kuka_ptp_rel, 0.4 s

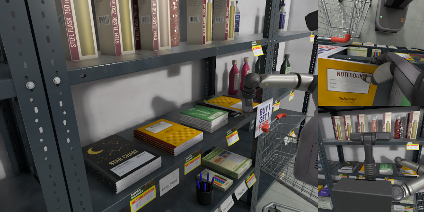R joints 130 67 65 118 88 95 92, 452 -288 47, 59 -60 -53, -37 38 -85, 27, tips 12 20 104, 17 59 106, 3 59 105, -10 60 102. Torso joints 595. Base. Camera -24 776 459, 69 -65 -32, -70 -71 -5

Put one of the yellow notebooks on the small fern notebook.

PTP_REL {A1 1.51, A2 -1.17, A3 -4.52, A4 13.38, A5 -21.91, A6 3.52, A7 12.13}
GRIP(26.8)
